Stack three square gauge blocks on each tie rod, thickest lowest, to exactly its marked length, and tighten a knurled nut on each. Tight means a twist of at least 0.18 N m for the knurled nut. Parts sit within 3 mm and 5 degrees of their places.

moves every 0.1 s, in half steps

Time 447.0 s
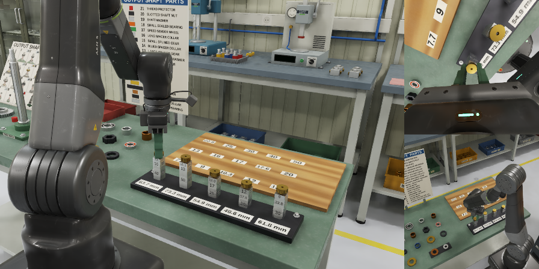C522 R477597461500600500498500400024e453465410

R500500500500614500500
R500500500500614500500
R500500500500614500500
R500500500500616500500
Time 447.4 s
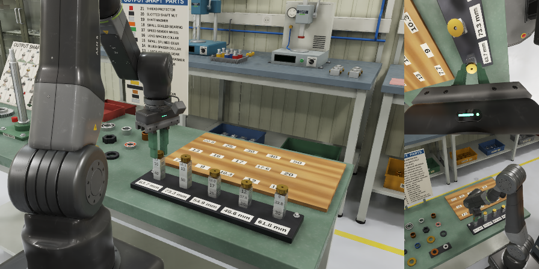C522 R477597461500600500424500435024e453465410

R500500500500616500500
R500500500500588500500
R500500500500544500500
hold
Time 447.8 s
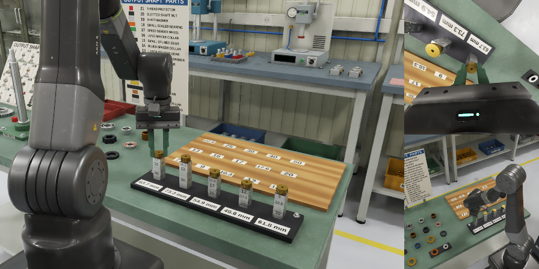C522 R477597461500600500400500491024e453465410

hold
hold
R500500500500498500514
R500500500500498500509
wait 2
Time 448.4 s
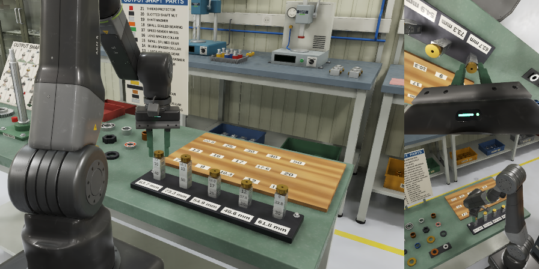C522 R477597461500600500400500491033e453465410

hold
hold
R500498498500474500500
R500500498500430500500
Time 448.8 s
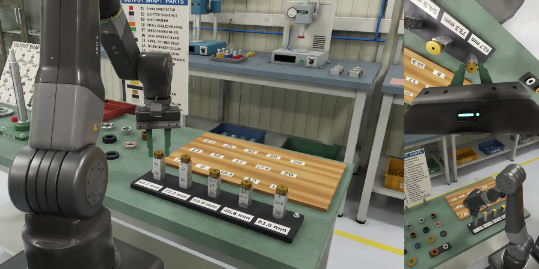C522 R477597461500600500403500477033e453465410

R500500498500396500500
R500500498500386500500
R500498498500384500500
R500498500500384500500
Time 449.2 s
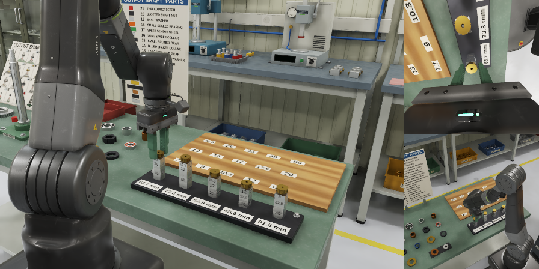C522 R477597461500600500452500412033e452465410

R502500500500384500500
R501500498500384500500
R500500498500384500500
R500498498500384500500
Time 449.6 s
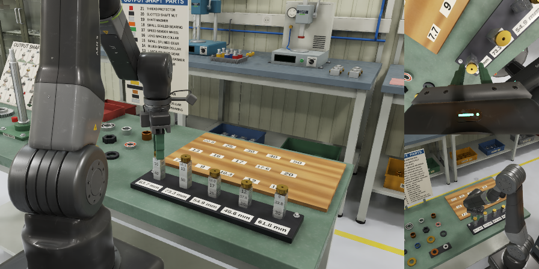C522 R477597461500600500535500406033e453465410

R500498500500386500500
R500498500500386500500
R500500498500384500500
R500500498500384500500
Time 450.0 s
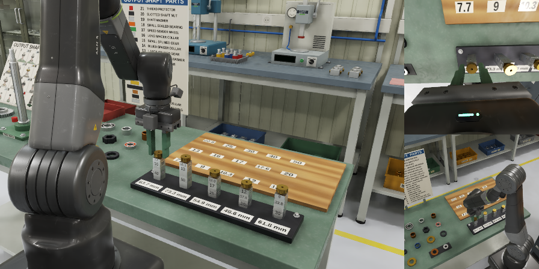C522 R477597461500600500594500465033e453465410

R500500498500384500500
R500500500500384500500
R500500498500384500500
R501498498500384500500
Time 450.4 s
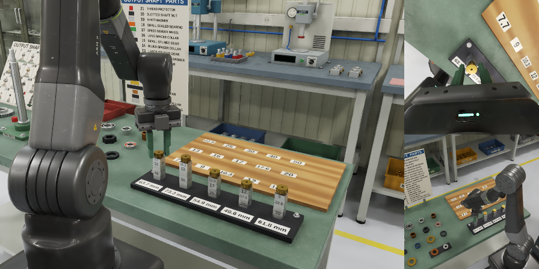C522 R477597461500600500588500548033e453465410

R501498498500384500500
R500498500500384500500
R500500500500384500500
R500500500500384500500
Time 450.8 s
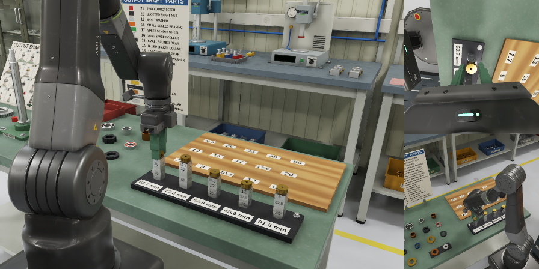C522 R477597461500600500521500598033e453465410

R500500498500410500468
R500498498500456500500
hold
hold
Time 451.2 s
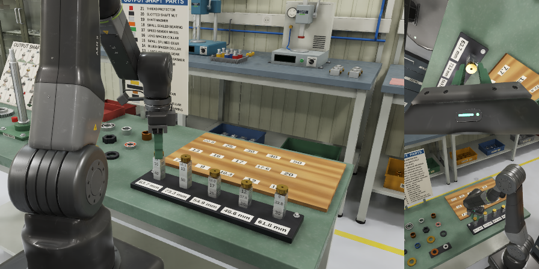C522 R477597461500600499491501600024e453465410

hold
R500500500
R500500500502526500500
R500500500502570500500
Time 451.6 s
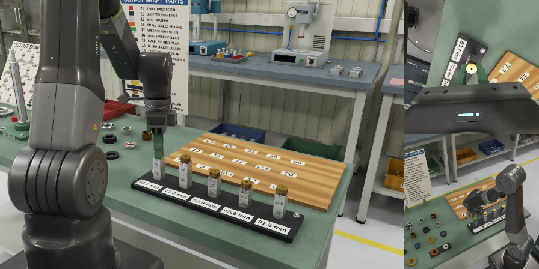C522 R477597461500600500505500600024e453465410

R500500500500600500500
R500500500500612500500
R500500500500614500500
R500500500500614500500
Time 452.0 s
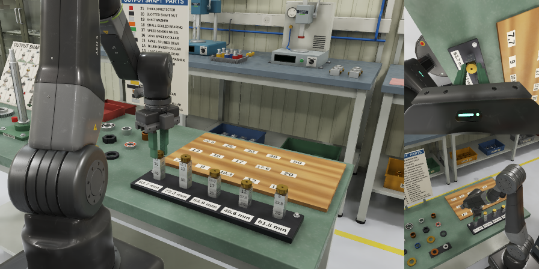C522 R477597461500600500577500564024e453465410

R500500500500614500500
R500500500500614500500
R500500500500612500500
R500500500500612500500
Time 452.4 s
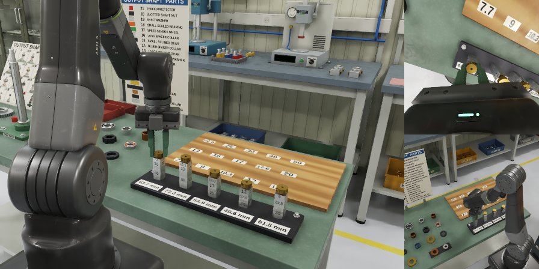C522 R477597461500600500599500486024e453465410

R500500500500614500500
R500500500500614500500
R500500500500614500500
R500500500500614500500
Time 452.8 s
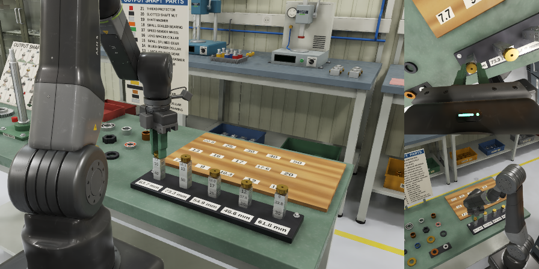C522 R477597461500600500555500417024e453465410

R500500500500614500500
R500500500500612500500
R500500500500602500500
R500500500500584500500
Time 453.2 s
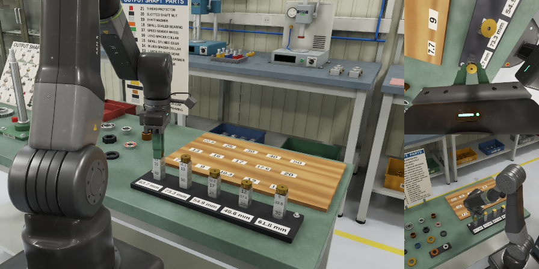C522 R477597461500600500481500402024e453465410

R500500500500566500500
R500500500500550500500
R500500500500532500500
R500500500500516500500
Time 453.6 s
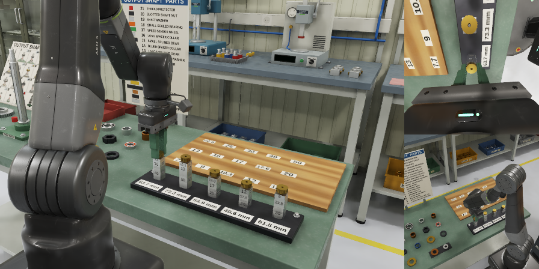C522 R477597461500600500452500412024e453465410

hold
hold
R500500500500526500500
R500500500500548500500
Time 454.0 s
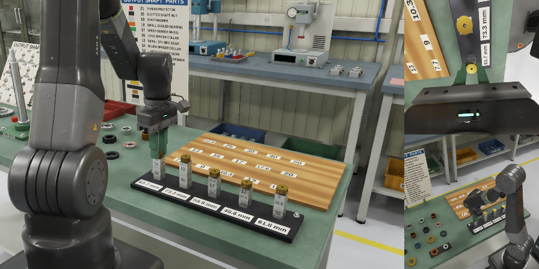C522 R477597461500600500441500419024e453465410

R500500500500536500500
R500500500500514500500
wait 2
R500500500500502500514
hold
